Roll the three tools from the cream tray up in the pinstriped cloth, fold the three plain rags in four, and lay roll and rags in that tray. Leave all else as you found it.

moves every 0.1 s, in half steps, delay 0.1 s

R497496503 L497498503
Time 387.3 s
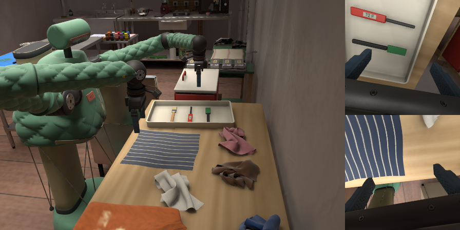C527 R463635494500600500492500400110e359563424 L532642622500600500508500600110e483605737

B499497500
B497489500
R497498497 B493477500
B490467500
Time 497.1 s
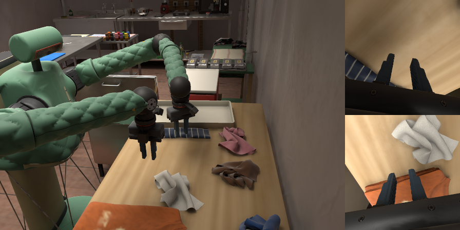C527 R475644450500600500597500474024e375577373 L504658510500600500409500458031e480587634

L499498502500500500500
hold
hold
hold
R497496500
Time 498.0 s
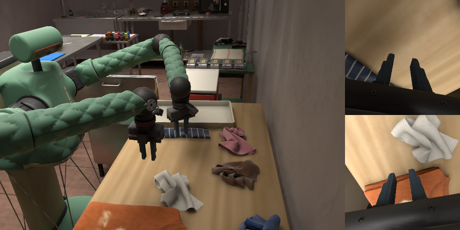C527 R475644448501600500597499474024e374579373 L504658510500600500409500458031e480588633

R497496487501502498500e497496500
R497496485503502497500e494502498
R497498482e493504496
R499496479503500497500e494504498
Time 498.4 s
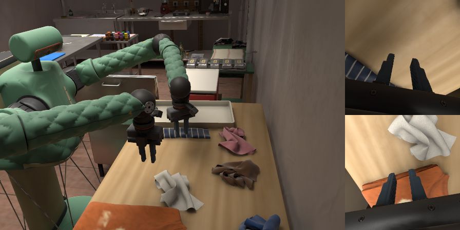C527 R475644444502600502596498473024e370579371 L504658510500600500409500458031e480587633

R499498476503500497500e490504497
R498498475501502496500e488504495
R496498473501502496500e487506494
R497498472504502495500e484508494
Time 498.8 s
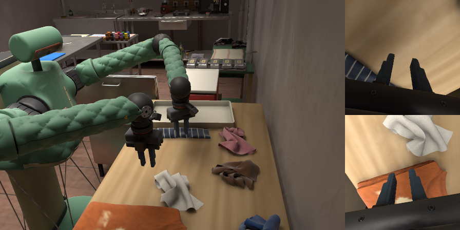C527 R475644439505600503596496473024e366580370 L504658510500600500409500458031e480587633

R497500469504500495500e484508494
R498500467502500494500e484508494
R497502466502500494500e482510493
R495504465502500494500e480512493
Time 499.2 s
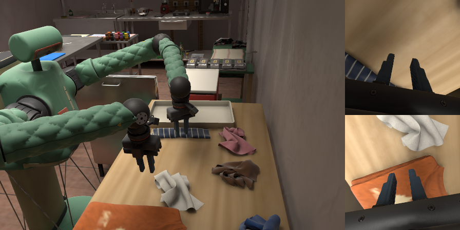C527 R475645431509599506596493472024e359584368 L504658510500600500409500458031e480587633

R495504465504500495500e478512492
R495506465505500494500e480514493
R497508463505500494500e478516492
R497508463504500493500e481520492
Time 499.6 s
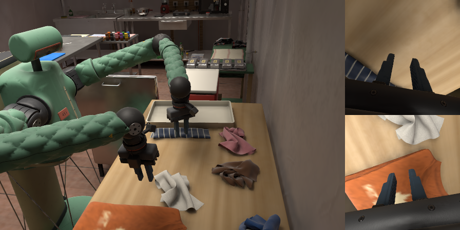C527 R475647423513599510595490472024e352588365 L504658510500600500409500458031e480588633

R497510463504500493500e482520493
R495512465505500494500e482520493
R497516466506498492500e482524493
R498518467505498491500e482524493
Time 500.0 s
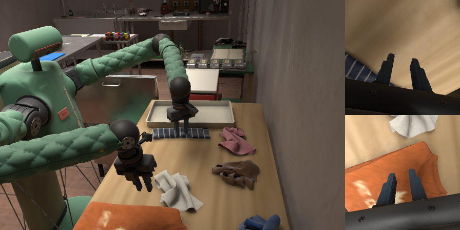C527 R474650416518597514595487472024e347594363 L504658510500600500409500458031e480587633

R497520469505498491500e484526494
R497520472505498491500e488526495
R501522474505496491500e487528494
R501526474506496492500e491528495
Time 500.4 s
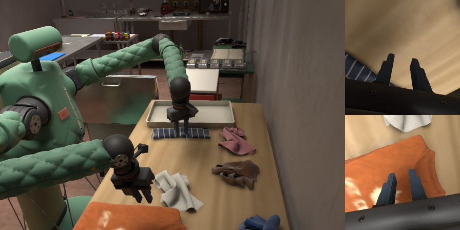C527 R475656408525595519594481474024e340605361 L504658510500600500409500458031e480587633

R499528479506496492500e490520497
R501528483505494491500e491512498
R503528487505494491500e493520496
R505532491506494490500e501540496
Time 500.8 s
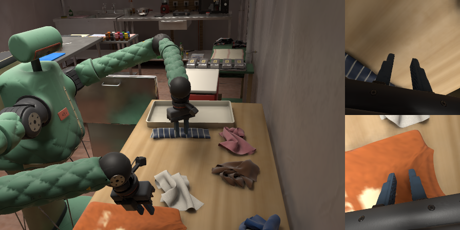C527 R476662404529593524594477476024e338610360 L504658510500600500409500458031e480588633

R506534492505494491500e502556494
R508534496505494491500e508574494
R510532501505496494500e514590493
R512530505505496497500
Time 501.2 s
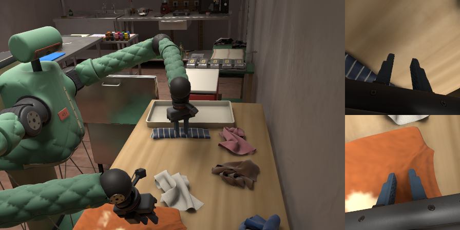C527 R480671403534589530593471479024e337618359 L504658510500600500409500458031e480587633

R512532507504498498500
R512530510504498498500e525584498
R511530512504498501500e528574500
R517536514506500502500e534578503
